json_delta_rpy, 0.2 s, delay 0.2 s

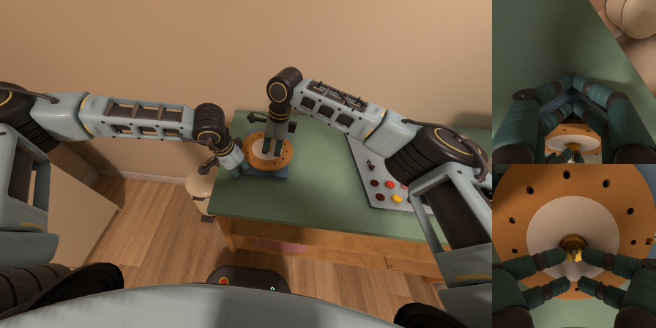R 515 -43 42, 1 0 -100, 98 -18 0, 14, tips 19 -15 109, 19 15 109, -19 11 108, -19 -12 108. L 433 66 25, 20 -21 -96, 72 69 0, 0, tips 18 5 130, 19 -8 130, -19 -7 129, -19 6 129. Base. Camera 126 8 460, 60 6 -80, 11 -99 0

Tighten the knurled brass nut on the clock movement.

{"right": {"position": {"x": -4.0, "y": 7.5, "z": -0.1}, "rotation": {"roll": -0.1, "pitch": 0.4, "yaw": -25.0}, "grip": 0.00, "middle": {"middle_x": 0.0, "middle_y": 1.1, "middle_z": -0.1}, "ring": {"ring_x": 0.0, "ring_y": -1.1, "ring_z": -0.1}}}
